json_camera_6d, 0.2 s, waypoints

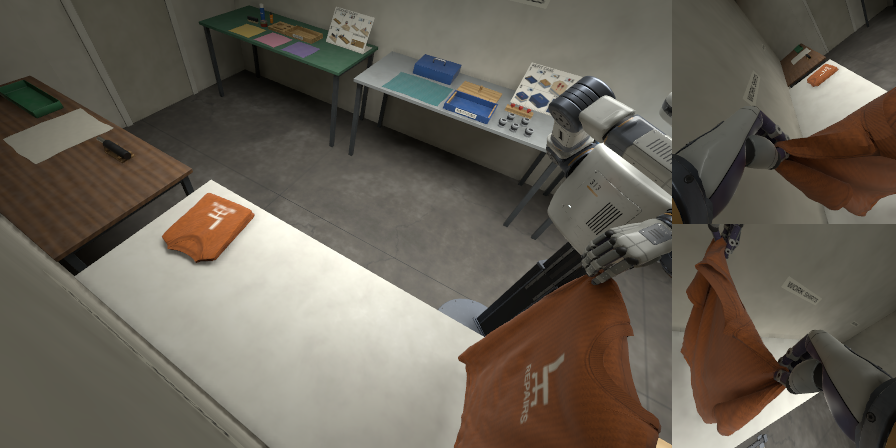R 537 107 619, -30 65 69, -91 2 -41, 0, tips 17 41 124, 22 53 126, 4 47 125, -12 47 122, -28 49 110. L 374 350 404, -28 51 82, 83 56 -7, 0, tips 12 -44 123, 21 -50 126, 2 -51 127, -12 -46 121, -27 -49 109. Base. Camera 1183, 7 -63 -77
{"right": {"position": [0.537, 0.107, 0.619], "rotation": [0.286, 0.755, -0.590, -0.910, 0.022, -0.413], "gripper": 0.000, "thumb": [0.017, 0.041, 0.124], "index": [0.022, 0.053, 0.126], "middle": [0.004, 0.047, 0.125], "ring": [-0.012, 0.047, 0.122], "little": [-0.028, 0.049, 0.110]}, "left": {"position": [0.374, 0.350, 0.404], "rotation": [0.486, -0.657, 0.575, 0.829, 0.556, -0.065], "gripper": 0.000, "thumb": [0.012, -0.044, 0.123], "index": [0.021, -0.050, 0.126], "middle": [0.002, -0.051, 0.127], "ring": [-0.012, -0.046, 0.121], "little": [-0.027, -0.049, 0.109]}, "base": [0.000, 0.000, 0.000]}

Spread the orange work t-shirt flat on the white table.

{"right": {"position": [0.536, 0.106, 0.620], "rotation": [0.285, 0.755, -0.590, -0.911, 0.022, -0.412], "gripper": 0.000, "thumb": [0.021, 0.079, 0.102], "index": [0.019, 0.028, 0.114], "middle": [0.005, 0.037, 0.119], "ring": [-0.012, 0.048, 0.122], "little": [-0.028, 0.049, 0.110]}, "left": {"position": [0.372, 0.349, 0.404], "rotation": [0.486, -0.656, 0.577, 0.829, 0.556, -0.066], "gripper": 0.000, "thumb": [0.020, -0.079, 0.103], "index": [0.018, -0.027, 0.114], "middle": [0.005, -0.037, 0.119], "ring": [-0.012, -0.047, 0.122], "little": [-0.027, -0.050, 0.109]}, "base": [-0.024, 0.025, -0.048]}
